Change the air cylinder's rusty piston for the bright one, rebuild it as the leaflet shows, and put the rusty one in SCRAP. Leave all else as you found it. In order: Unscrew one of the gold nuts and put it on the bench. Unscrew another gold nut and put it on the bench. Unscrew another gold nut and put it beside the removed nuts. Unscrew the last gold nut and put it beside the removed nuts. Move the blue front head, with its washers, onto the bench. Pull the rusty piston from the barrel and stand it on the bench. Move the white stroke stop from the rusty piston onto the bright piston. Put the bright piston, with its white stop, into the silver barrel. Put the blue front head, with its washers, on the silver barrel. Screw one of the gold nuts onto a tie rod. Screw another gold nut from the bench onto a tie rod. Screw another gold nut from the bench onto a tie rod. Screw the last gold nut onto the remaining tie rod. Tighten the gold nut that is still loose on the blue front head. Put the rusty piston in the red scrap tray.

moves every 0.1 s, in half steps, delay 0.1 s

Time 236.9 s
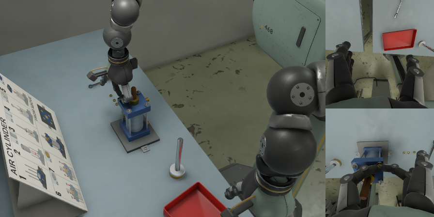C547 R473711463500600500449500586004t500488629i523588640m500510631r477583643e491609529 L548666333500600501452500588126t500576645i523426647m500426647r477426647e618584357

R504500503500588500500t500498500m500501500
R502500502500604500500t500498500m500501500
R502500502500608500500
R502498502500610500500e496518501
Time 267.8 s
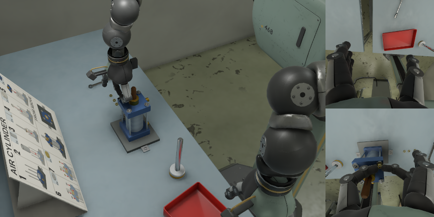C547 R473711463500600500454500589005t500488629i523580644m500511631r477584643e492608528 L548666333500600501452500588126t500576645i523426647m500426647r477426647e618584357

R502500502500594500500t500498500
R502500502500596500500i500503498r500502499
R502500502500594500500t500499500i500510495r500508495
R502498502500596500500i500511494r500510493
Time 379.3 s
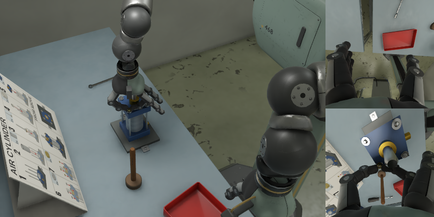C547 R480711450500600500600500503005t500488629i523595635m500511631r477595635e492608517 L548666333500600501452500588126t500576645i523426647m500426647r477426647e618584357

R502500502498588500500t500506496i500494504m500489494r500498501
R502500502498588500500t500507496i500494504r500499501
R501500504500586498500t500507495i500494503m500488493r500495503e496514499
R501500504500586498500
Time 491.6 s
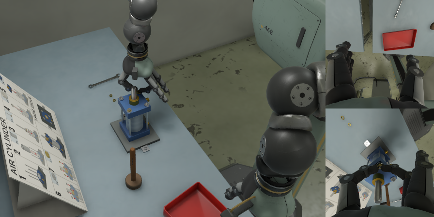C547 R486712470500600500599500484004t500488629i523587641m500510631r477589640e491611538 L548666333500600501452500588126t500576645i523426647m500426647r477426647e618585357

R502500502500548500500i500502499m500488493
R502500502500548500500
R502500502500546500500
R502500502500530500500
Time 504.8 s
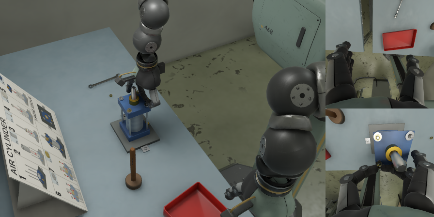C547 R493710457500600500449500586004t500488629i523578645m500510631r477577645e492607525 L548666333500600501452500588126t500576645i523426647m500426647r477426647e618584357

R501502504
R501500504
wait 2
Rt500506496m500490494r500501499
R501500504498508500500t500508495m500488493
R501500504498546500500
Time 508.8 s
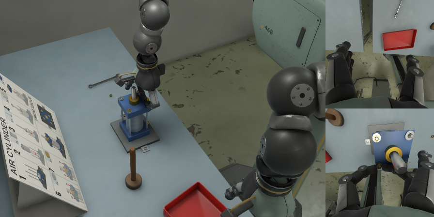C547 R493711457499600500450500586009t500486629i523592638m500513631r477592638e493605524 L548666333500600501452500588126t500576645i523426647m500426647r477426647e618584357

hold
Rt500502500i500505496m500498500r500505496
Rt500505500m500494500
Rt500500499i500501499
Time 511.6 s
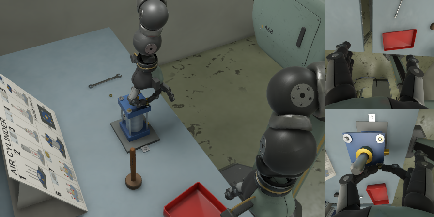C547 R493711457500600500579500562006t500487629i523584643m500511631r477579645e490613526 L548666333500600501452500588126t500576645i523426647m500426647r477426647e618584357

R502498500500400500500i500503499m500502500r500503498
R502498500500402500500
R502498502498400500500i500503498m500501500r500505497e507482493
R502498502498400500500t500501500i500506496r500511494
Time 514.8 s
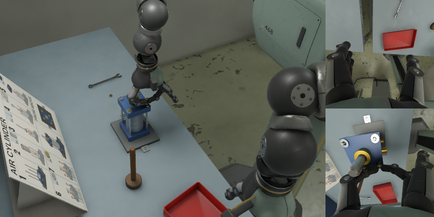C547 R493711457500600500591500542004t500488629i523588640m500510631r477586641e490613526 L548666333500600501452500588126t500576645i523426647m500426647r477426647e618584357

Ri500495503r500495503
Rt500505497i500497502m500491495r500498501
R499500504500496500500t500501499i500501500m500498499r500502499
R499502504500478500500t500499500i500503498m500501500
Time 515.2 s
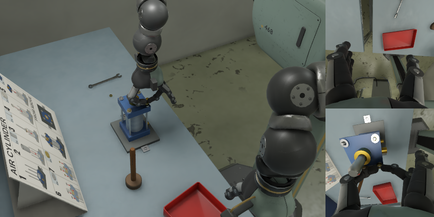C547 R493711457500600500591500543004t500488629i523585642m500510631r477580644e490613526 L548666333500600501452500588126t500576645i523426647m500426647r477426647e618584357

R499502504500438500500
R500500502500404500500t500498500m500501500
R500500502498394502500t500498500m500501500e506484493
R502500502498392500500t500498500i500499500m500502500
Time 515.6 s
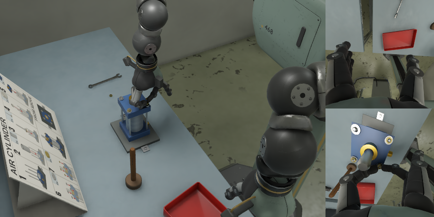C547 R493711457500600500557500582007t500487629i523584643m500511631r477583643e490612525 L548666333500600501452500588126t500576645i523426647m500426647r477426647e618584357

R502500502500390500500t500499500i500499500
R502498502500392502500i500506496m500501500e508480489
R504498503500392502500i500510494r500505497
R504498503500408500500i500518488r500512492
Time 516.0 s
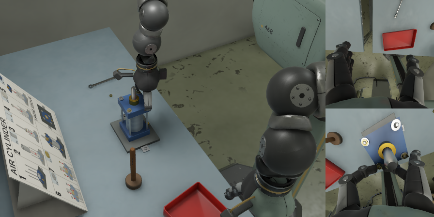C547 R493711457499600500478500598009t500486629i523580645m500513631r477583643e492608524 L548666333500600501452500588126t500576645i523426647m500426647r477426647e618584357

R502498502500452498500i500514491m500499500r500513491
R500498502498486500500i500516488r500512492
Rr500508494
Rr500506496
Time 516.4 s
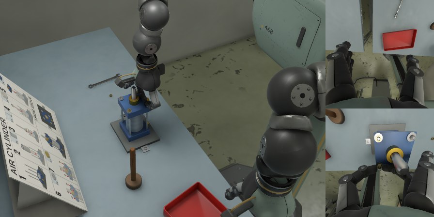C547 R493711457500600500448500585008t500486629i523598634m500512631r477598633e493606524 L548666333500600501452500588126t500576645i523426647m500426647r477426647e618584357

Rt500503500i500503497m500497500r500503497
Rt500505500m500494500r500503497
hold
Rt500502498m500496497r500500501
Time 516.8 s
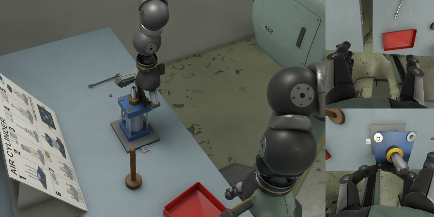C547 R493711457500600500448500586005t500488630i523602630m500511632r477602629e493606524 L548666333500600501452500588126t500576645i523426647m500426647r477426647e618584357

Rt500502497i500496503m500494495r500496503
Ri500494505r500494505
R502500502500518500500r500496503
R502498502500560500500t500503498i500495504m500494496r500499500
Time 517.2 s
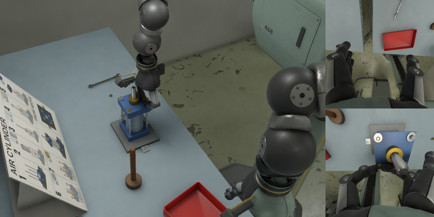C547 R493711457500600500450500586005t500487629i523598633m500510631r477595635e493606524 L548666333500600501452500588126t500576645i523426647m500426647r477426647e618584357

R502498502500594500500t500504498i500494504m500493496r500501499e494516499
R502500502500608500500t500505497i500493505m500492495r500501499
R502500502500610500500i500494504m500491495
R502500502500610498500t500506497i500494504m500490495r500501499e494518501
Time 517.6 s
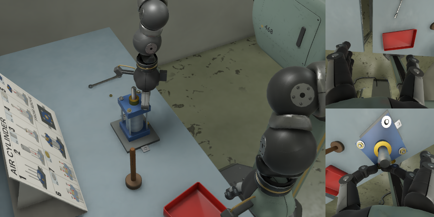C547 R493711457499600500517500599005t500487629i523591638m500510631r477591638e491609525 L548666333500600501452500588126t500576645i523426647m500426647r477426647e618584357

R502498502500610498500i500493504m500489494r500501499
R500498502500610500500
R500500502500592500500t500508496i500494503m500487493r500502499
R500500502500550500500i500495503m500487492r500502499
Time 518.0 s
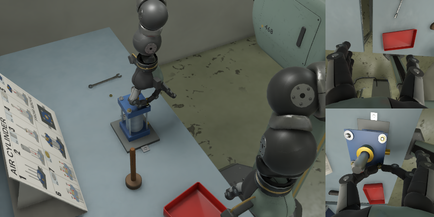C547 R493711457500600500584500554005t500487629i523584642m500510631r477588641e490613526 L548666333500600501452500588126t500576645i523426647m500426647r477426647e618584357

hold
Ri500496502r500500499
R500500502500500500500
Rr500499501
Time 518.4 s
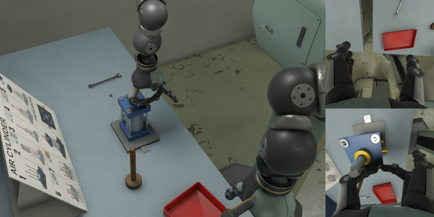C547 R493711457500600500590500543005t500488629i523579645m500511631r477588640e490614526 L548666333500600501452500588126t500576645i523426647m500426647r477426647e618584357

Rr500494503
Rt500505497m500492495r500495503
R500500502500496500500t500501499m500498499r500499500
R500500502500480500500t500499500m500501500
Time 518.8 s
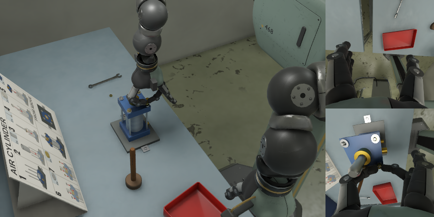C547 R493711457500600500590500543005t500488629i523578645m500511631r477581645e490614526 L548666333500600501452500588126t500576645i523426647m500426647r477426647e618584357

R502500502500440500500r500507495e506484493
R502500502500408500500t500498500m500501500
R501498504500396500500
R501498504500396500500t500499500
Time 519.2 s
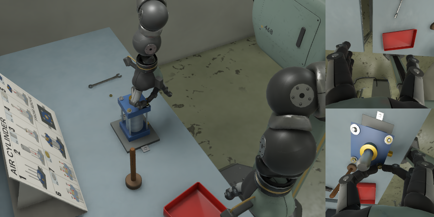C547 R493711457500600500558500581007t500487629i523578645m500512631r477582644e491612525 L548666333500600501452500588126t500576645i523426647m500426647r477426647e618585357

R502498502498396500500i500506497m500501500r500508495
R502498502498396500500i500514492r500514491e508480491
R502500502500398500500i500516491m500500499
R502498502500414500500i500515490r500510493
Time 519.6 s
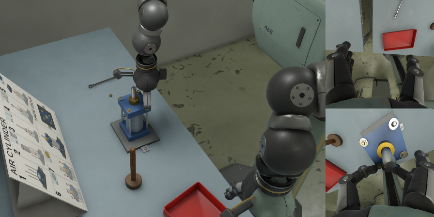C547 R493711457500600500483500599009t500486629i523587640m500513631r477590640e492608525 L548666333500600501452500588126t500576645i523426647m500426647r477426647e618584357

R502498502498452500500i500511492
Ri500508494r500504497
Rr500505496
Ri500502498r500505496
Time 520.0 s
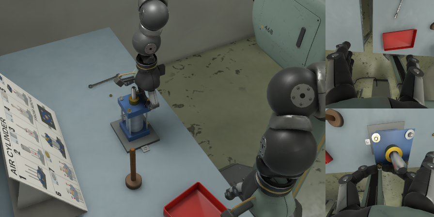C547 R493711457500600500454500589008t500486629i523601631m500512630r477597634e493606524 L548666333500600501452500588126t500576645i523426647m500426647r477426647e618584357

Rt500503500m500498500r500505496
Rt500505500m500495500
hold
Rt500499500m500495500
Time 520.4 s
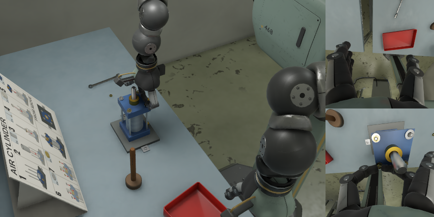C547 R493711457500600500454500589004t500488629i523600631m500510631r477602630e493606524 L548666333500600501452500588126t500576645i523426647m500426647r477426647e618584357

Rt500502498i500502498m500496497
Rt500503497i500499500m500495496r500497502
R502500502500516500500t500505498i500499501m500495497r500496504
R502500502502558500500t500505498i500499501m500494497r500494505
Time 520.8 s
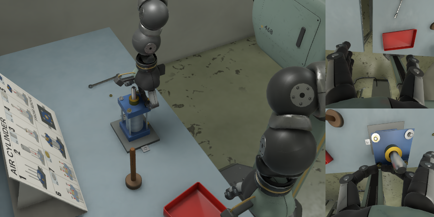C547 R493711457500600500456500590004t500488629i523598633m500510630r477600631e493606524 L548666333500600501452500588126t500576645i523426647m500426647r477426647e618584357

R502500502500592500500i500499501m500493497r500494505e494516499
R502500502500602500500t500505497i500498502m500492496r500494504
R502500502500606500500t500506497i500497502m500491495r500495504
R502502502500604500500t500506496i500497502m500490494r500494504
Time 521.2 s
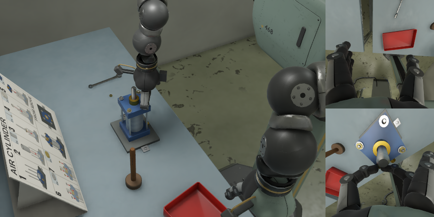C547 R493711457500600500522500598004t500488629i523596635m500510631r477594636e491609525 L548666333500600501452500588126t500576645i523426647m500426647r477426647e618584357

R500502502500604500500t500507496i500496503r500494504e494518499
R500500502500606500500i500494504m500489494r500497502
R500500502500590500500t500508495i500494504m500488493r500496502
R499500504500548500500m500487492r500496502
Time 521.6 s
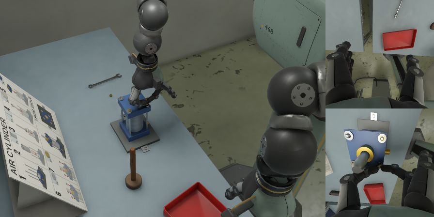C547 R493711457500600500584500554004t500488629i523590639m500510631r477589640e490613526 L548666333500600501452500588126t500576645i523426647m500426647r477426647e618584357

Ri500495503r500495503
Rr500495503
hold
Rt500505497m500492496r500499501
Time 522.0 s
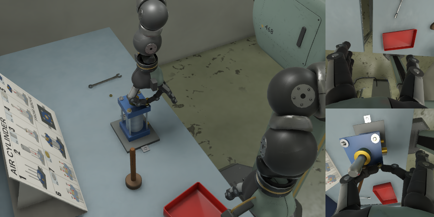C547 R493711457500600500591500542004t500488629i523585642m500510631r477583643e490614526 L548666333500600501452500588126t500576645i523426647m500426647r477426647e618584357

R500500502500496500500t500501499i500501499m500498499r500502499
R500500502500478500500t500499500i500502499m500501500r500503498
R500500502500438500500
R502500502500404500500t500498500m500501500r500501499e506482491
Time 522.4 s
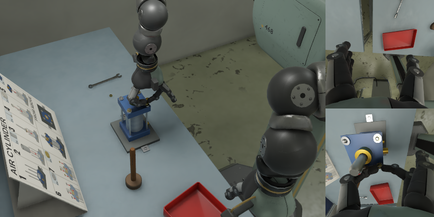C547 R493711457500600500584500554005t500488629i523586641m500511631r477584643e490614526 L548666333500600501452500588126t500576645i523426647m500426647r477426647e618584357

R502500502500394500500m500501500
R502500502500390500500
R502500502500392500500t500499500m500501500e507478493
R502498502498392500500
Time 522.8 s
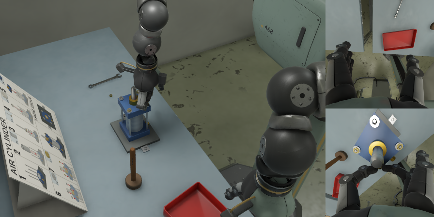C547 R493711457500600501519499598007t500487629i523587641m500512631r477584642e491610525 L548666333500600501452500588126t500576645i523426647m500426647r477426647e618584357

R502498502498392500500i500502499r500502499
R502498502500408500500i500508494r500510494
R501498504500450500500i500508494r500513491
R502498502r500512492
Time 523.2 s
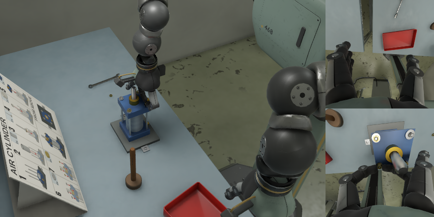C547 R493711457500600500450500587008t500486629i523591639m500512631r477590639e493606523 L548666333500600501452500588126t500576645i523426647m500426647r477426647e618584357

Ri500506496r500509493
Rr500506495
Rt500503500i500510491m500497500r500504497
Rt500505500i500508493m500495500
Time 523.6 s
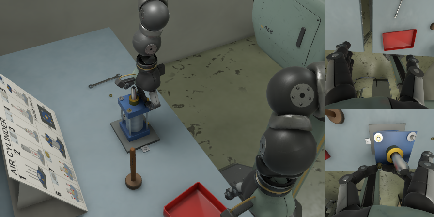C547 R493711457500600500448500586008t500486629i523596635m500512631r477601631e493606523 L548666333500600501452500588126t500576645i523426647m500426647r477426647e618584357

Rm500495500
Rt500501499m500498498
Rt500502497i500497502m500494496r500499501
Ri500494505r500498502
R501500504500514500500t500504498i500494505m500494497r500497502
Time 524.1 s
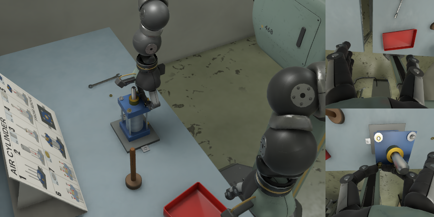C547 R493711457500600500448500586005t500488629i523601630m500511631r477601631e493606523 L548666333500600501452500588126t500576645i523426647m500426647r477426647e618584357

R502498502500548500500i500495504m500493497r500497503
R502498502500576500500t500505497i500494504m500492496r500497502e496512501
R502500502500586500500i500493505r500494504
R502500502500588500500t500506497i500494504m500491495r500494504
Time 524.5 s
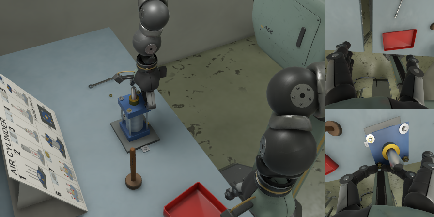C547 R493711457500600500478500598005t500488629i523594636m500511631r477597634e492607524 L548666333500600501452500588126t500576645i523426647m500426647r477426647e618585357

R502500502500586500500t500506496i500494504m500490494r500493504
R500500502500588500500t500507496i500494504m500489494r500493504e494516499
R500500502500588500500i500494503r500493504
R500500502500588500500t500508495i500495503m500487493r500495503
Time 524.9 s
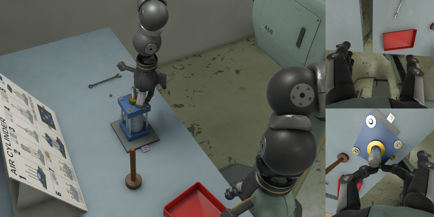C547 R493711457500600500544500590005t500488629i523587641m500511631r477589639e491611525 L548666333500600501452500588126t500576645i523426647m500426647r477426647e618584357

R499500504500588500500i500496502r500495503
R499500504500574500500i500496502r500495503e498508500
R501500504500540500500m500487492r500494503
Ri500497501
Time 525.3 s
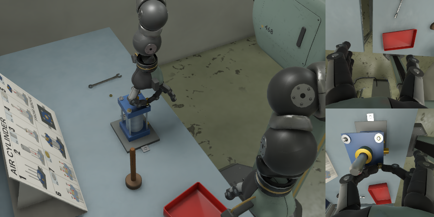C547 R493711457500600500588500547005t500488629i523581644m500511631r477583643e490614526 L548666333500600501452500588126t500576645i523426647m500426647r477426647e618584357

hold
hold
R501500504500498500500t500505497m500492496
R501500504500490500500t500501499i500501500m500498499r500501500
R501500504500456500500t500499500m500501500
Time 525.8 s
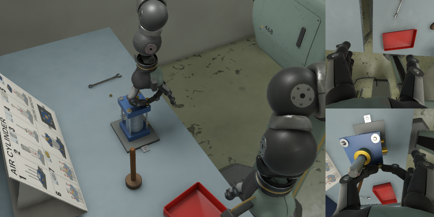C547 R493711457500600500590500543005t500488629i523578645m500511631r477579644e490614526 L548666333500600501452500588126t500576645i523426647m500426647r477426647e618584357

R501500504500420500500
R502498502500402500500t500499500m500502500
R502498500498402500500t500499500m500501500r500499500e506482493
R502498500498402502500i500501499r500501499
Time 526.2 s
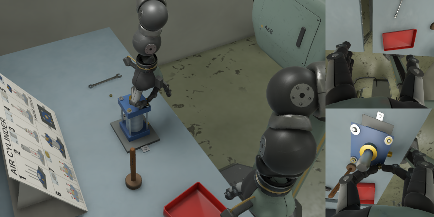C547 R493711457500600501557500582007t500487629i523580644m500512631r477580644e490612525 L548666333500600501452500588126t500576645i523426647m500426647r477426647e618584357

R502498502500402502500i500510494r500510494
R502498502500402500500i500514492r500513492
R502498502500408500500i500516490r500513492
R500500502500442500500i500512492r500510494e506488493
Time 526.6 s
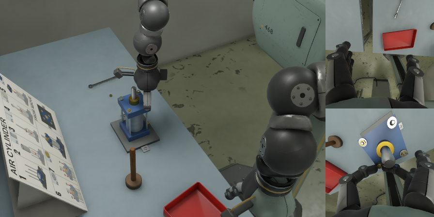C547 R493711457500600500486500599008t500486629i523587640m500512631r477587640e492608524 L548666333500600501452500588126t500576645i523426647m500426647r477426647e618584357

R502500502500480500500i500508494r500507495
R502498502i500505495r500507495
Ri500503497r500506495
Rt500502500i500503497m500498500r500505496
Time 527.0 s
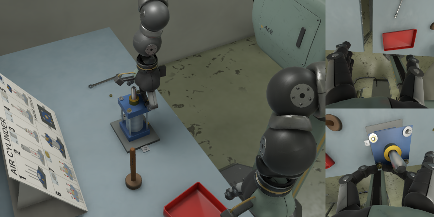C547 R493711457500600500461499592008t500486629i523599632m500512631r477598633e493606524 L548666333500600501452500588126t500576645i523426647m500426647r477426647e618585357

Rt500505500m500495500
Rm500495500
Rt500499500m500499500
Rt500502498i500499501m500495497r500498502
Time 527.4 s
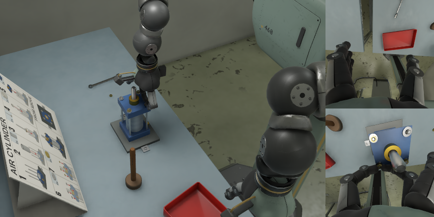C547 R493711457500600500461500592004t500488630i523602629m500510632r477603629e493606524 L548666333500600501452500588126t500576645i523426647m500426647r477426647e618584357

Ri500498502m500494496r500496504
R502500502498506500500t500504498i500497503r500495504
R502500502498542500500i500496504
R502500502500580500500i500494505m500494497r500497503
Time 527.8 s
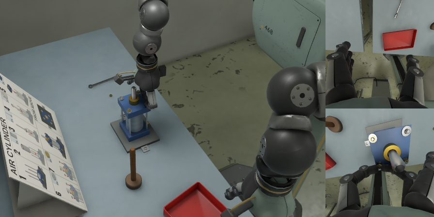C547 R493711457500600500467500594004t500488629i523600631m500510631r477598633e493606524 L548666333500600501452500588126t500576645i523426647m500426647r477426647e618585357

R502500502500598500500t500505497i500494505m500493496r500494504
R502500502500600500500m500492496r500494505e494516499
R502500502500600500500i500495503m500491495r500494504
R502500502500598500500t500506496r500495503
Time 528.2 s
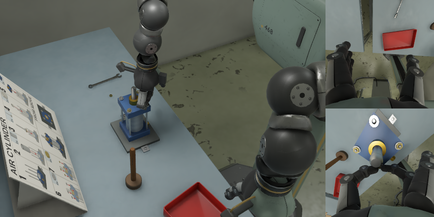C547 R493711457499600500538500592004t500488629i523594636m500510631r477593637e491610525 L548666333500600501452500588126t500576645i523426647m500426647r477426647e618584357

R500500502500600498500i500496503m500489494r500497502
R500500502500594498500t500507496i500493504r500495503e496514499
R500500502500558500500t500507495m500488493r500494503
hold
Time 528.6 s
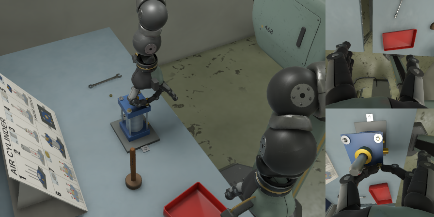C547 R493711457500600500589500546004t500488629i523587641m500510631r477587641e490614526 L548666333500600501452500588126t500576645i523426647m500426647r477426647e618584357

Rt500508495i500495503m500487493r500495502
R500500502500500500500i500494503r500495503
hold
Rt500506497i500498501m500490495r500498501
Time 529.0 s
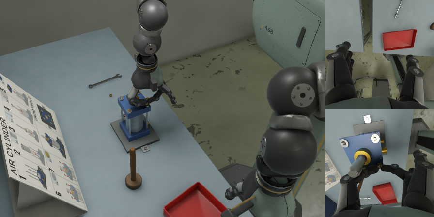C547 R493711457500600500591500542004t500488629i523580644m500510631r477581644e490614526 L548666333500600501452500588126t500576645i523426647m500426647r477426647e618584357

R502500502500498500500t500502499i500502499m500496499r500501499
R502500502498488500500t500499500i500503499m500501500r500503498
R500500502498450500500i500503499
R499500504500412502500t500498500
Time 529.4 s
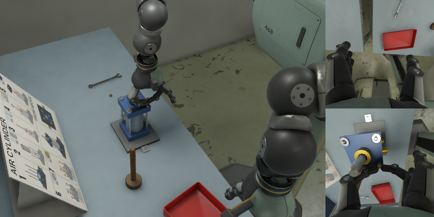C547 R493711457500600499587500550004t500488629i523582644m500510631r477581643e490614526 L548666333500600501452500588126t500576645i523426647m500426647r477426647e618584357

R501500504500394502500m500501500e506482491
R502498500500390500500
R502498502500392500500
R502498502500392500500i500503498r500504498
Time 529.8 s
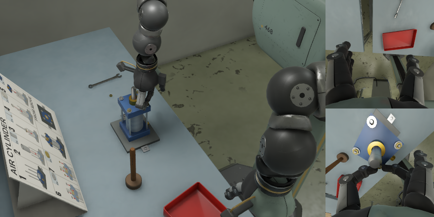C547 R493711457500600500525500597007t500487629i523583643m500512631r477582643e491610525 L548666333500600501452500588126t500576645i523426647m500426647r477426647e618584357

R502498502500392502500i500510494r500511494e508478491
R502498502498400502500i500511493r500515490
R502498502498438500500i500511493r500513491
Ri500508494r500510493
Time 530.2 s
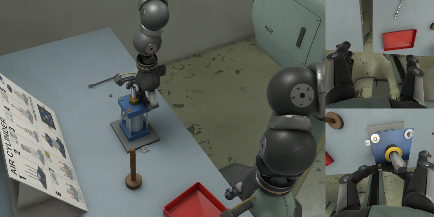C547 R493711457500600500451500587007t500487629i523592638m500512631r477594636e493606524 L548666333500600501452500588126t500576645i523426647m500426647r477426647e618584357

R502498502500498500500i500506495r500506495
hold
Rt500502500i500505495m500498500r500502498
Rt500505500m500495500r500503497
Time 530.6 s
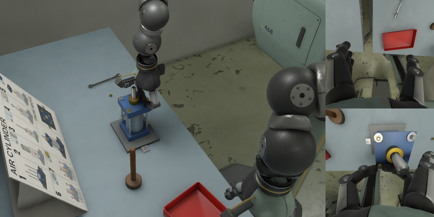C547 R493711457500600500448500586007t500487629i523598634m500512631r477599633e493606524 L548666333500600501452500588126t500576645i523426647m500426647r477426647e618584357

Rm500495500
Rt500500499m500499499
Rt500503497i500503497m500494496r500503498
Rt500505495i500500499m500489493r500499500
